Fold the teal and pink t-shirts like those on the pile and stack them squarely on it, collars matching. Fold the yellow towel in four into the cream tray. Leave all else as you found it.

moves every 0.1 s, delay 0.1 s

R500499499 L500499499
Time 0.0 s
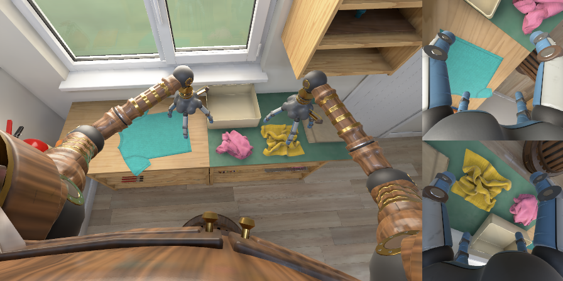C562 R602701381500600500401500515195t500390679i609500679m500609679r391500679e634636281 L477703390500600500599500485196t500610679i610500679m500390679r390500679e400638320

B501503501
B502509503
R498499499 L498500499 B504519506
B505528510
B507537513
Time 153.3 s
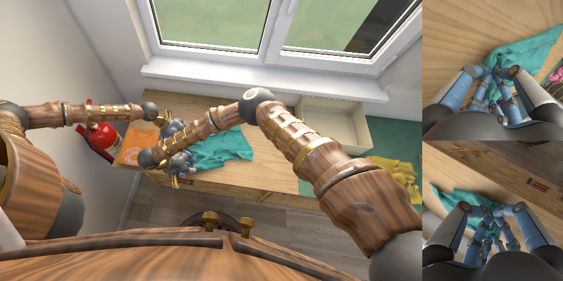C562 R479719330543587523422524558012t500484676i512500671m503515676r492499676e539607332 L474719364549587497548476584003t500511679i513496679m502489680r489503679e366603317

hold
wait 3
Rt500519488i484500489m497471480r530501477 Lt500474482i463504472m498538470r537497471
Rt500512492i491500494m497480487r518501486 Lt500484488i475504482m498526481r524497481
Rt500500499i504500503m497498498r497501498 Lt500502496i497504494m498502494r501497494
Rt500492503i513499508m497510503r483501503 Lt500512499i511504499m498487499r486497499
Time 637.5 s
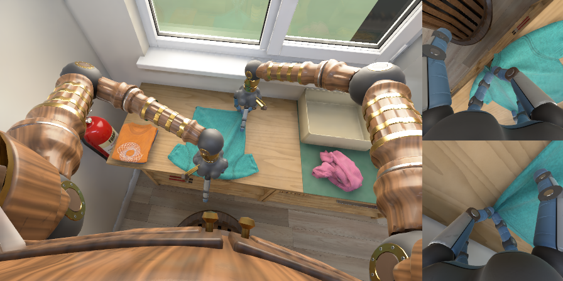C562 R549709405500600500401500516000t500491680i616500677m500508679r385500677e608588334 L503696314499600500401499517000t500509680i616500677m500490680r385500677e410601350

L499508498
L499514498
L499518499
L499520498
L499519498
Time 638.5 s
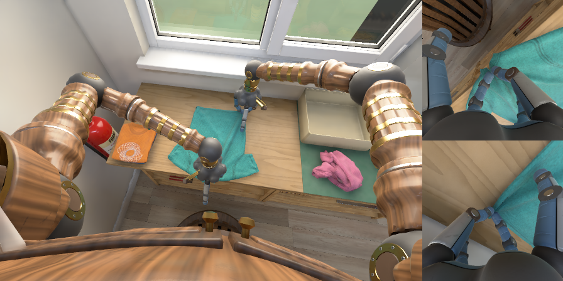C562 R549709405500600500401500516000t500491680i616500677m500508679r385500677e608588334 L503709314499600500401499517000t500509680i616500677m500490680r385500677e410608347

hold
Lt500473481i501500500m500537471r498500499
L500500499t500487489i511500495m500520484r488500494
Lt500508497i517500491m500495496r478500487
Lt500517500i523500485m500482499r479500487
Lt500520501i519500487m500479502r485500489
Lt500512501i513500490m500484503r490500493
Lt500503500m500494501r493500495
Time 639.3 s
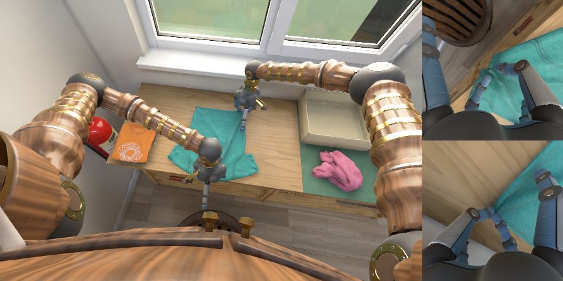C562 R549709405500600500401500516000t500491680i616500677m500508679r385500677e608588334 L503709314499600500401499517033t500527679i642500661m500474678r360500662e410608347

Lr496500497
L500500499m500501500
hold
L500501499
hold
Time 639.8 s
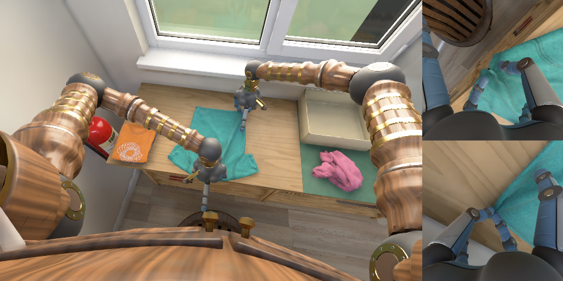C562 R549709405500600500401500516000t500491680i616500677m500508679r385500677e608588334 L503710314499600500401499517037t500528679i646500658m500472679r354500658e410608347

hold
L500499499
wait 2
L500496499
L501489499e501492504
L502483500e502489506
L505480501
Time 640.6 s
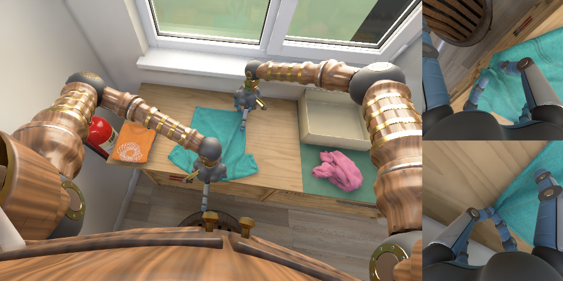C562 R549709405500600500401500516000t500491680i616500677m500508679r385500677e608588334 L503707313500600500401500517036t500528679i646500658m500472679r354500658e411606349

L509482502
L515487503
L522491506
L529493507
L534495508
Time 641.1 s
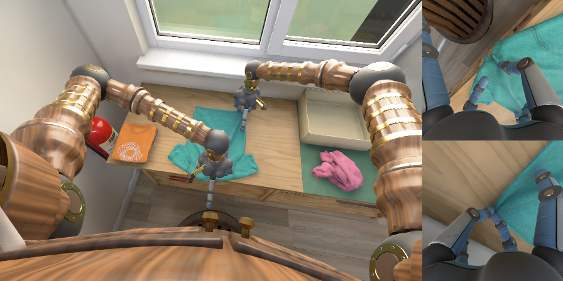C562 R549709405500600500401500516000t500491680i616500677m500508679r385500677e608588334 L510699316500600500401500516036t500528679i646500658m500472679r354500658e416604351

L537496508
L538497508e535501506
L538498508e534500505
L536499508e532501503
L533501507
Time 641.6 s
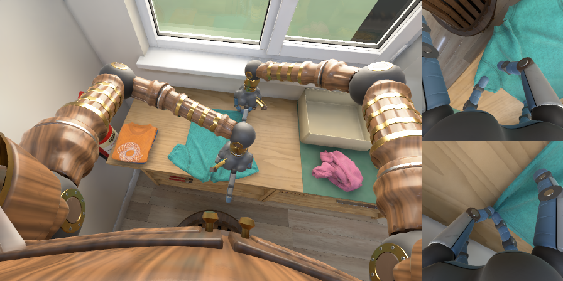C562 R549709405500600500401500516000t500491680i616500677m500508679r385500677e608588334 L530698321499600500401499517036t500528679i646500658m500472679r354500658e435605354

L531503506
L531506506
L530509506
L527510505
L523509504e521503497
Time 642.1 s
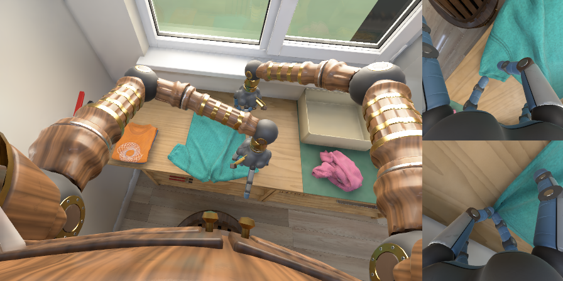C562 R549709405500600500401500516000t500491680i616500677m500508679r385500677e608588334 L548701325499600499401499517036t500528679i646500658m500472679r354500658e451608354

L518507503e516501498
L512505502
hold
L500500499
hold
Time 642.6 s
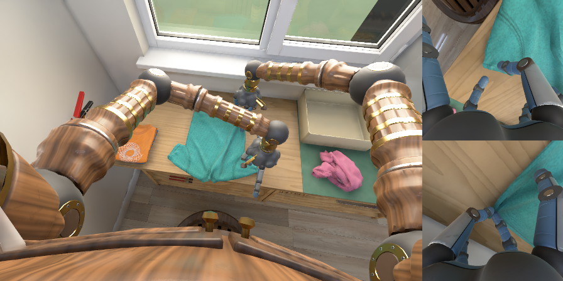C562 R549709405500600500401499516000t500491680i616500677m500508679r385500677e608588334 L557704327499600500401499517036t500528679i646500658m500472679r354500658e459609352

hold
hold
hold
L498499500
hold
hold
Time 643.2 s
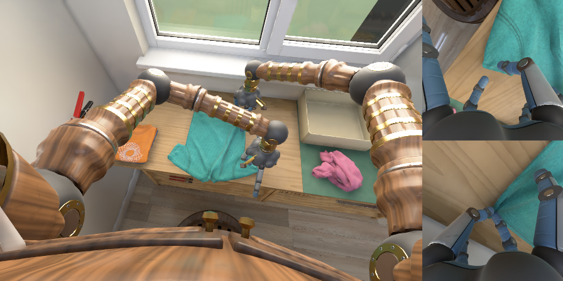C562 R549709405500600500401499516000t500491680i616500677m500508679r385500677e608588334 L556704327499600500401499517036t500528679i646500658m500472679r354500658e459609352

hold
L499502498
L499505497
L499509496
L499511496
L499512497
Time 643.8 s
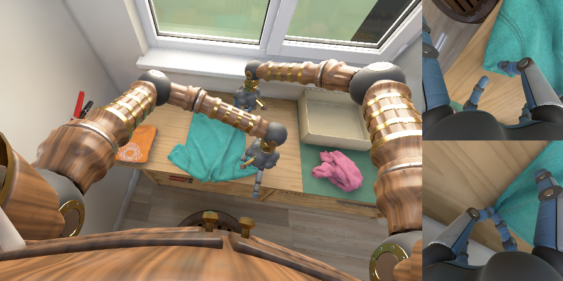C562 R549709405500600500401500516000t500491680i616500677m500508679r385500677e608588334 L556707326499600500401499517036t500528679i646500658m500472679r354500658e459612351

L499512498
L499510499
L499506500
L499503499
hold
